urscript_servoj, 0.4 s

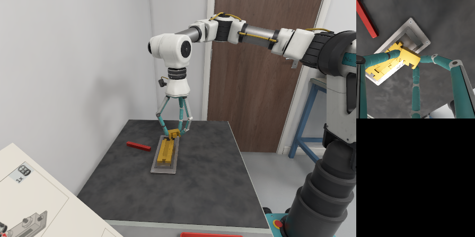R joints 111 33 -109 88 -77 80 36, 569 -96 63, 0 0 -100, -96 -27 0, 35, tips 0 -43 200, 13 8 200, -12 8 200. Torso joints 289. Base. Camera 565 473 408, 1 -89 -46, -100 0 -2
servoj([1.9348, 0.5843, -1.9071, 1.5416, -1.3353, 1.4045, 0.6265])
rq_move(204)
set_thumb([0.000, -0.043, 0.200])
set_index([0.013, 0.008, 0.200])
set_middle([-0.012, 0.008, 0.200])
set_torso([0.289])
set_base([0.000, 0.000, 0.0000])

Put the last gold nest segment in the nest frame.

servoj([1.9193, 0.5696, -1.9271, 1.4709, -1.3350, 1.3822, 0.9051])
rq_move(225)
set_thumb([0.000, -0.014, 0.194])
set_index([0.004, -0.013, 0.194])
set_middle([-0.004, -0.012, 0.194])
